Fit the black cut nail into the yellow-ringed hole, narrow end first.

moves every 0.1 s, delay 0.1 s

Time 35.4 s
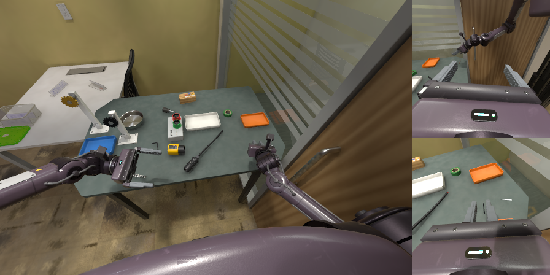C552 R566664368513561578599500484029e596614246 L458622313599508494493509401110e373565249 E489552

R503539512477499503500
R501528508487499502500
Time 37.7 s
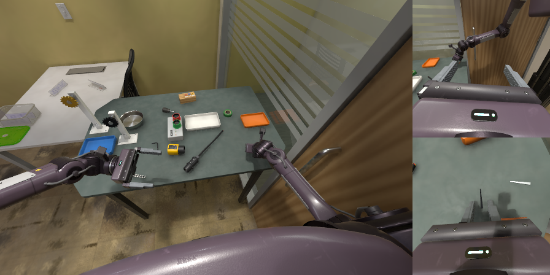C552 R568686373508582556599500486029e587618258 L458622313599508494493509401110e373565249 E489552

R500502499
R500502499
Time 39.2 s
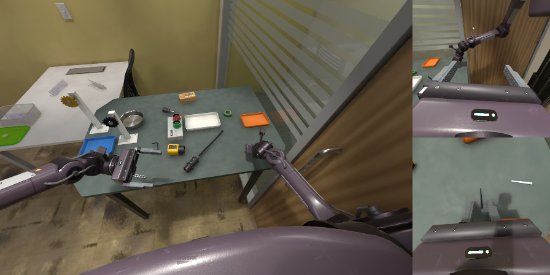C552 R568686374508582557599500487020e588618258 L458622313599508494493509401110e373565249 E489552

hold
R502500499
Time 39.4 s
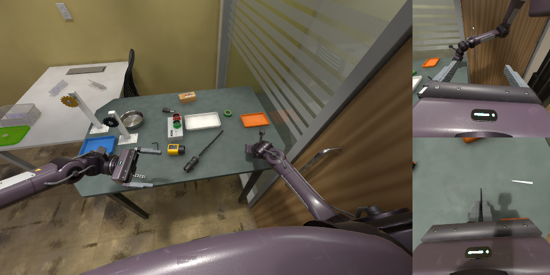C552 R568686374508582557599500487005e588618258 L458622313599508494493509401110e373565249 E489552

hold
hold
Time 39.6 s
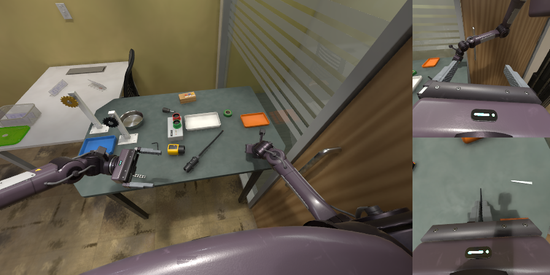C552 R568686374508582557599500487005e588618258 L458622313599508494493509401110e373565249 E489552

hold
R500490499
R500479499
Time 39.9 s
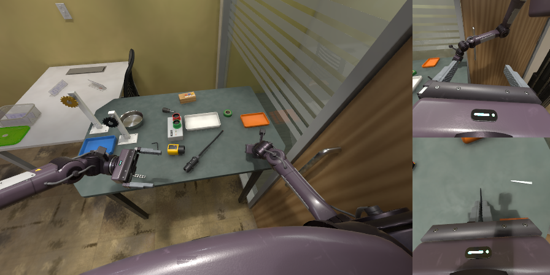C552 R568686374508582557599500487005e588618258 L458622313599508494493509401110e373565249 E489552

R499468500
R497461500
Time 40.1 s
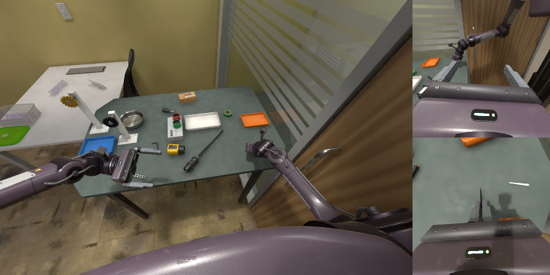C552 R568682373508582557599500487005e589617257 L458622313599508494493509401110e373565249 E489552

R495458502500499500500e494503502
R492460503500498500500e488505506
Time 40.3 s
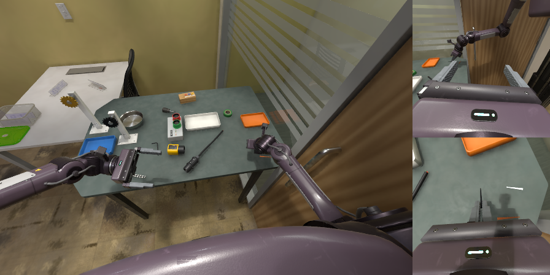C552 R567671374508582557599500487005e588617257 L458622313599508494493509401110e372565249 E489552

R488461505500497500500
R486463507500497500500
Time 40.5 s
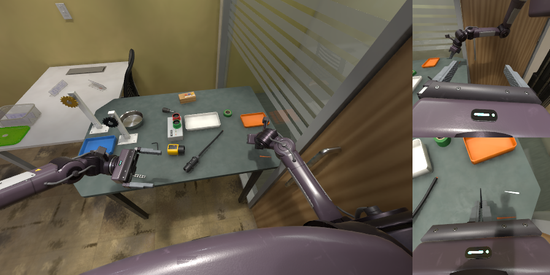C552 R566665375507582557599500488005e587618257 L458622313599508494493509401110e372565249 E489552

R487471507
R490482505
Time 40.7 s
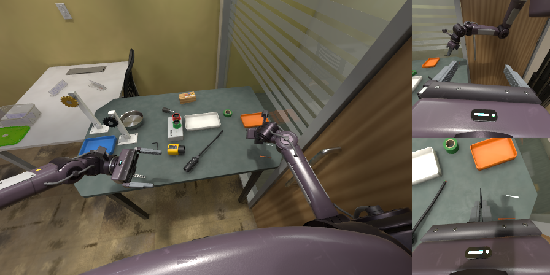C552 R563656376505582557600500491005e584619260 L458622313599508494493509401110e373565249 E489552

R495491502
hold
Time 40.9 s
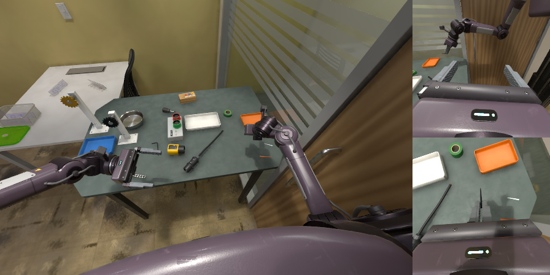C552 R560652378505582557600500491005e582619263 L458622313599508494493509401110e373565249 E489552

hold
hold
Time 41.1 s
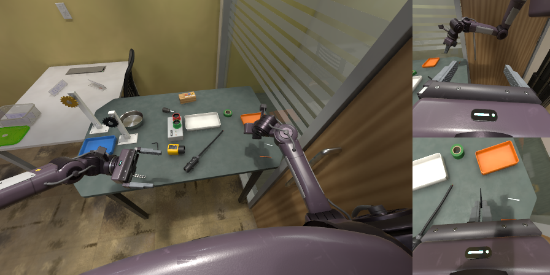C552 R560652378505582557600500491005e582619263 L458622313599508494493509401110e373565249 E489552

hold
R501499499500499500500
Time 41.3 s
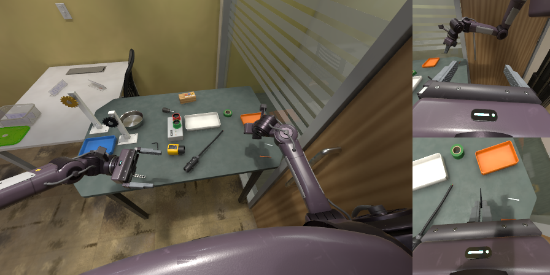C552 R560652378505582557600500491005e581619263 L458622313599508494493509401110e373565249 E489552

B502500502
B507499507
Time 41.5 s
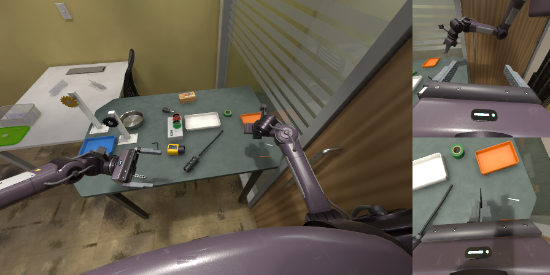C552 R560651378505582557600500492005e581619263 L458622313599508494493509401110e372565249 E489552

B514497515
B521496524
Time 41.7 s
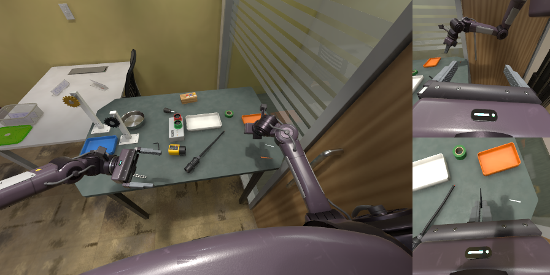C552 R560651378505582557600500492005e581620263 L458622313599508494493509401110e373565250 E489552

B527495531
B533494537
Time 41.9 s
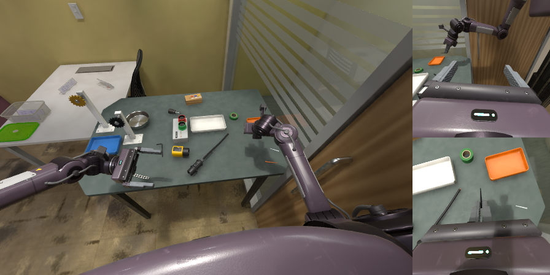C552 R560652379505582557600500492005e581619264 L458622314599508494493509401110e372565250 E489552

B538493543
B543493548
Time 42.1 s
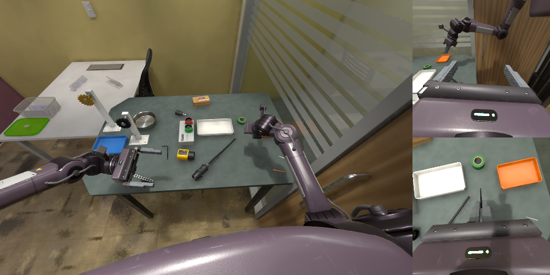C552 R560652378505582557600500492005e581619263 L458622313599508494493509401110e372565250 E489552

B546493551
B547492553
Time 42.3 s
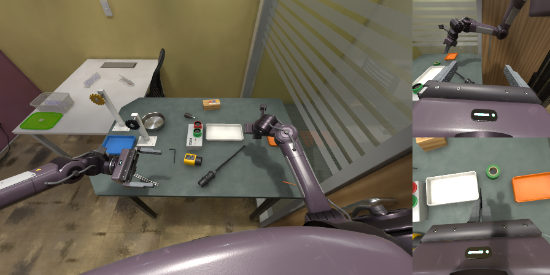C552 R560652378505582557600500492005e582619259 L458622313599508494493509401110e373565250 E489552

B548492554
B548492554
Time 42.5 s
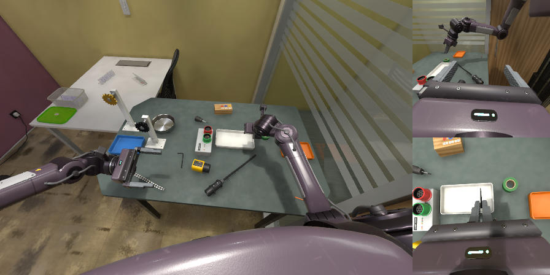C552 R560652378505582557600500492005e582619258 L458622313599508494493509401110e373565249 E489552

B547493553
R499499498 B544493550
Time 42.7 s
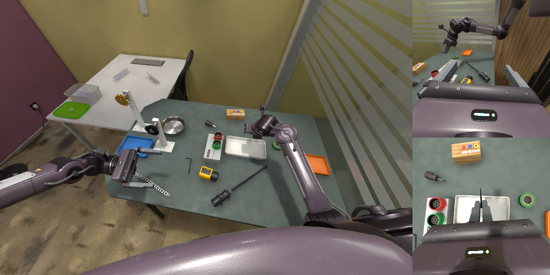C552 R560652378505582557600500492005e581619262 L458622312599508494493509401110e372565248 E489552

B541493546
B537494541
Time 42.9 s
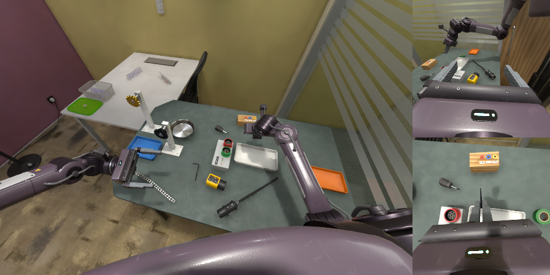C552 R560652377505582557600500492005e581619262 L458622312599508494493509401110e373565248 E489552

B531495535
B525495528
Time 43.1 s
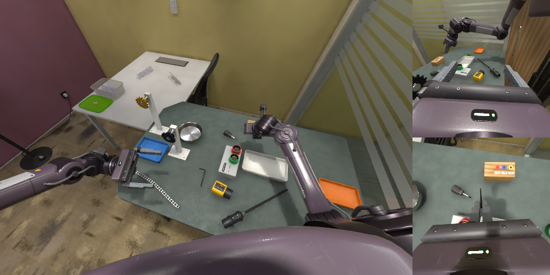C552 R560652377505582557600500492005e582619259 L458622312599508494493509401110e373565248 E489552

B518496521
B511498513
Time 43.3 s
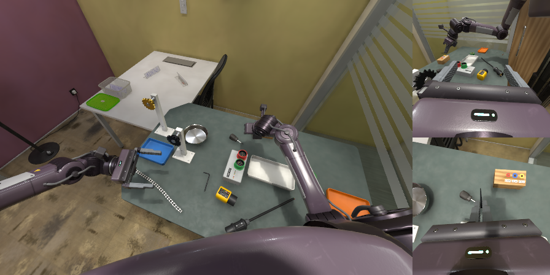C552 R560652377505582557600500492005e582619261 L459622312599508494493509401110e373565247 E489552

hold
hold
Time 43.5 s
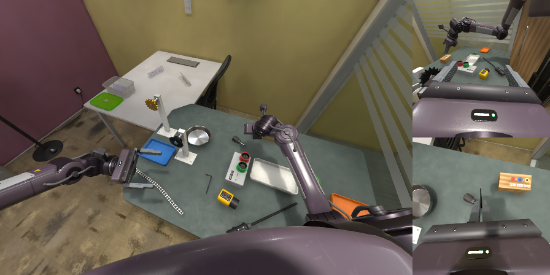C552 R560652377505582557600500492005e582619261 L459622312599508494493509401110e373565247 E489552

hold
hold
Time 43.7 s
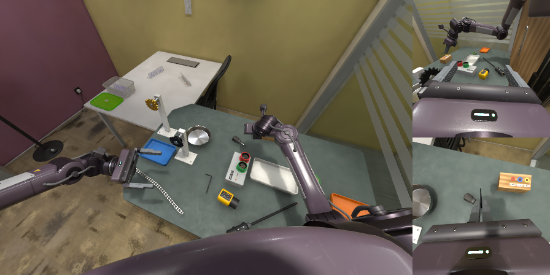C552 R560651378505582557600500492005e581620263 L458622312599508494493509401110e372565249 E489552

hold
hold
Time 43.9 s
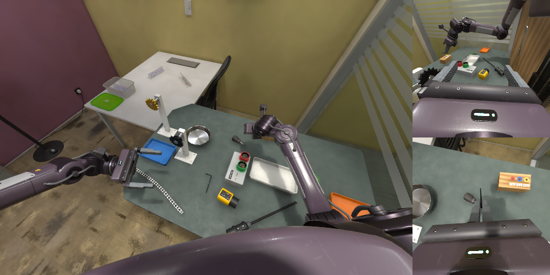C552 R560652378505582557600500492005e581619263 L458622313599508494493509401110e373565249 E489552

hold
hold
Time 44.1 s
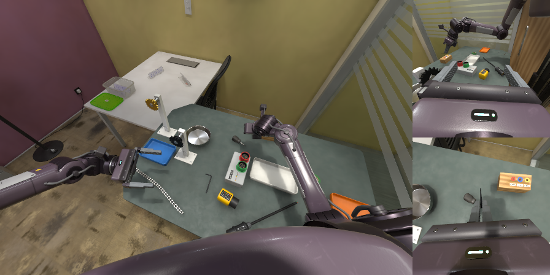C552 R560652378505582557600500492005e581619262 L458622313599508494493509401110e373565249 E489552

hold
hold
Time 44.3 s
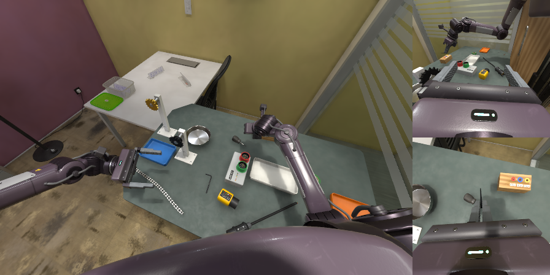C552 R560652378505582557600500492005e581619262 L458622313599508494493509401110e373565249 E489552

R505496501500505505500
R510493503499510510500
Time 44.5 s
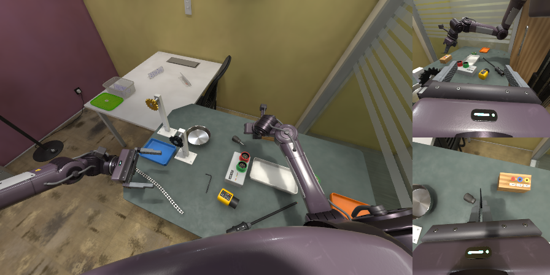C552 R561651378504582557599503489005e580620263 L458622313599508494493509401110e373565249 E489552

R514494504498516517500
R517496505498522522500
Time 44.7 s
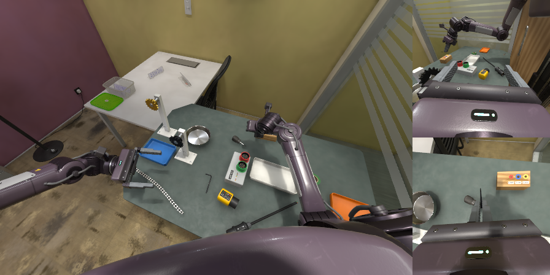C552 R564650379500583556596515477005e573622264 L458622313599508494493509401110e373565249 E489552

R518498505497524524500
R519499506497524524500e462500517
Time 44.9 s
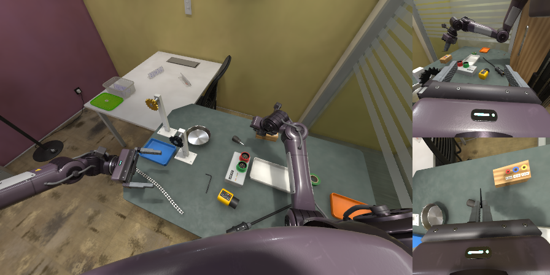C552 R567649380496583555589528464005e569623265 L458622313599508494493509401110e373565249 E489552

R519500506497524524500
R519500506497524524500
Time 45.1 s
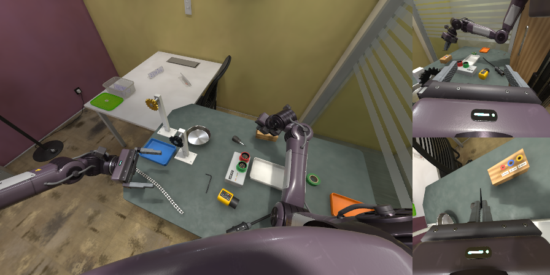C552 R572650382489583555569546445005e556623271 L458622313599508494493509401110e373565249 E489552

R520500506497524523500
R519501506497524524500
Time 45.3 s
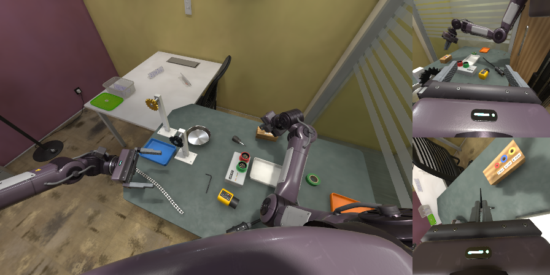C552 R576650384484582555549556433005e551621275 L458622313599508494493509401110e373565249 E489552

R520502506497525524500
R520502507498525524500
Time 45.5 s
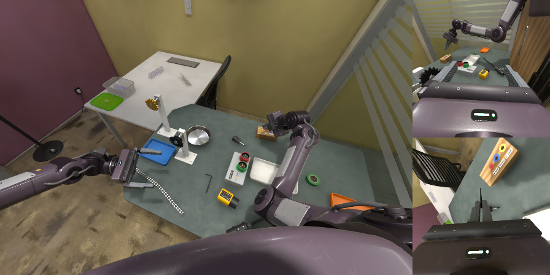C552 R579650385480580557530560426005e549619278 L458622313599508494493509401110e373565249 E489552

R520502507498524524500
R520502507497524524500
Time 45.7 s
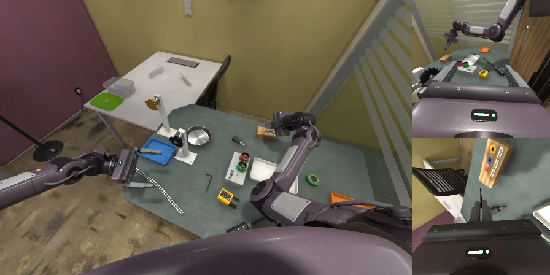C552 R583651386476576560504562422005e547617282 L458622312599508494493509401110e373565249 E489552

R521502507497524524500
R521503507497524523500e499488517
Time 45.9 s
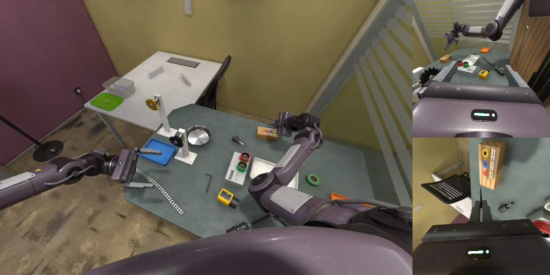C552 R588652388473573563478559422005e546614287 L458622312599508494493509401110e373565249 E489552

R521504507497524523500
R520505507497524524500
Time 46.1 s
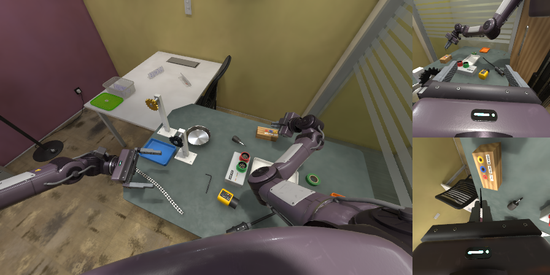C552 R592653390472569567453551428005e545611291 L458622312599508494493509401110e372565249 E489552

R521506506497525524500
R520508506497524523500
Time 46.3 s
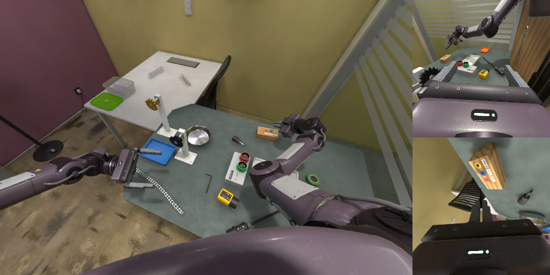C552 R598655392473564572427535441005e546607295 L458622312599508494493509401110e373565249 E489552

R519510506498524523500
R518512506498523523500
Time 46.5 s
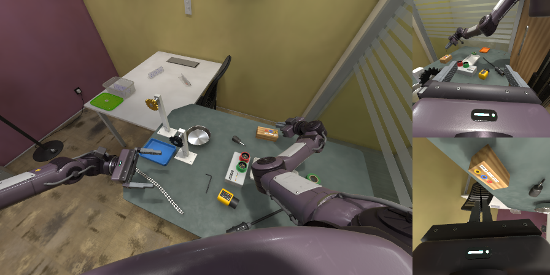C552 R601657393474561575416524451005e547606296 L458622312599508494493509401110e373565249 E489552

R514514504498517517500
R508514502498510509500
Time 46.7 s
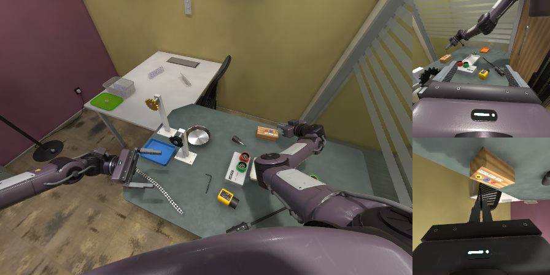C552 R605660395476558578406508466005e549604299 L458622312599508494493509401110e373565249 E489552

R504509499499505504500
hold
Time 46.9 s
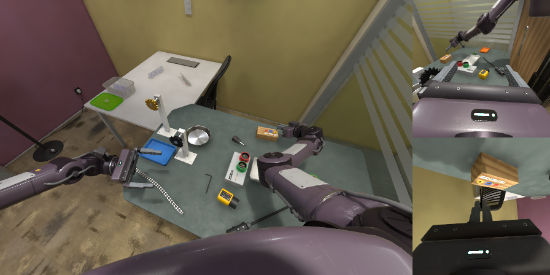C552 R606663395478558579404502472005e551604299 L458622312599508494493509401110e372565248 E489552

hold
hold
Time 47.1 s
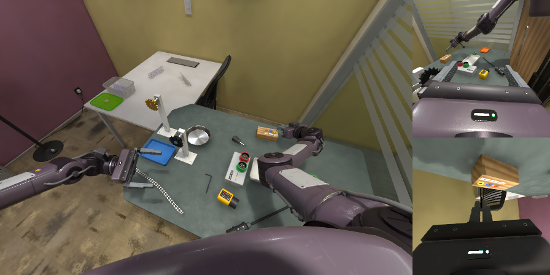C552 R606663395478558579404502472005e551604299 L458622312599508494493509401110e372565249 E489552

hold
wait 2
R500500499
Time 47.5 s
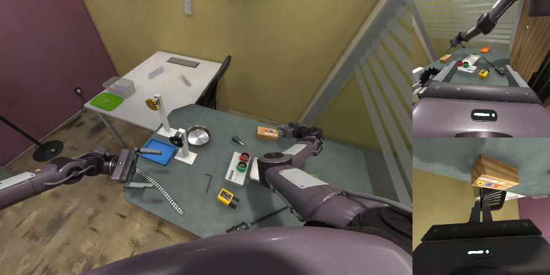C552 R606663395478558579404502472005e551604299 L458622312599508494493509401110e372565249 E489552

R500503500
R500504500
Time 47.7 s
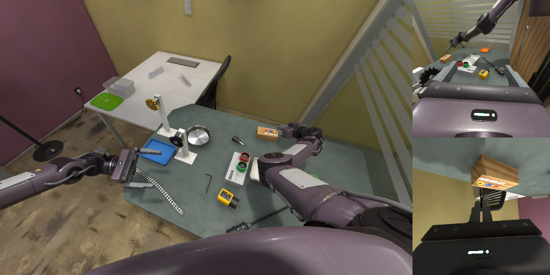C552 R606664395478558579404502472005e551604299 L458622312599508494493509401110e373565249 E489552

R500504499
R500504499
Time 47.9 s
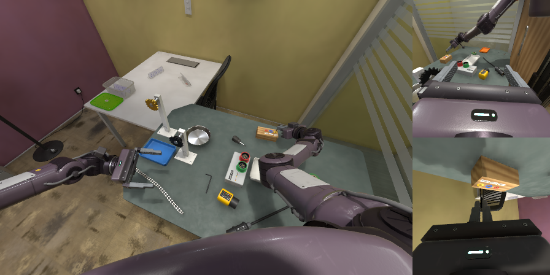C552 R606665395478558579404502472005e552604299 L458622312599508494493509401110e372565249 E489552

R500504499
R500504499
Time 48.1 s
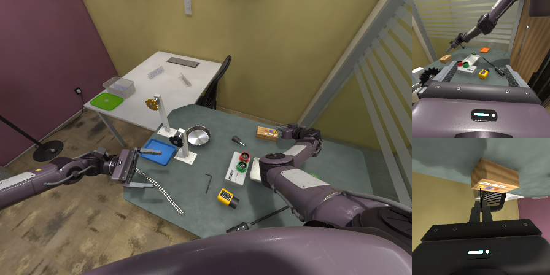C552 R606666396478558579404502472005e552605299 L458622312599508494493509401110e372565249 E489552

R500504499
R500504499
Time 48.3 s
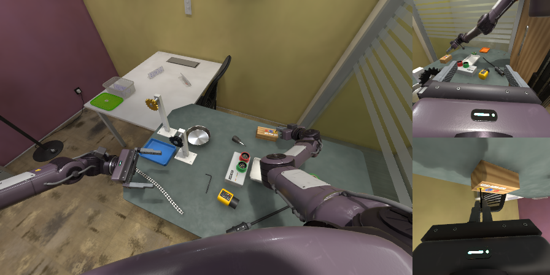C552 R606667396478558579404502472005e553605298 L458622312599508494493509401110e372565249 E489552

R500504499
R500504499
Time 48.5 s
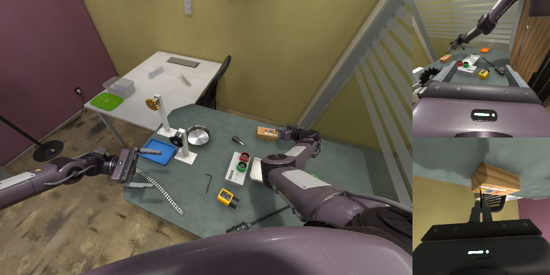C552 R606668396478558579404502472005e554605298 L458622312599508494493509401110e372565249 E489552

R500504498
R500505498
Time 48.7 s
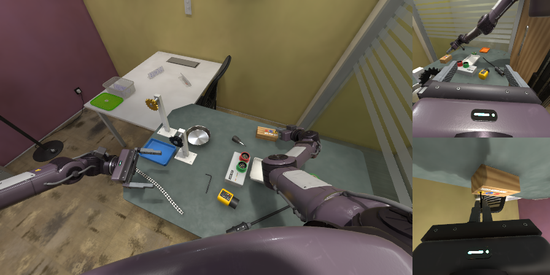C552 R606670396478558579404502472005e554605298 L458622312599508494493509401110e372565249 E489552

R500505499
R500504499
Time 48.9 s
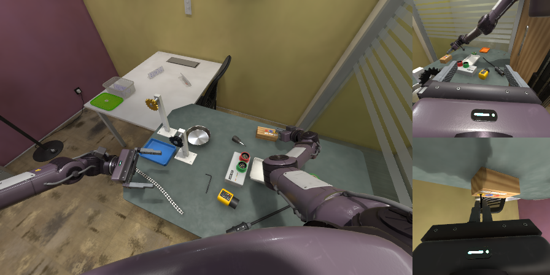C552 R606671396478558579404502472005e555606298 L458622312599508494493509401110e372565249 E489552

R500504498
R500505498
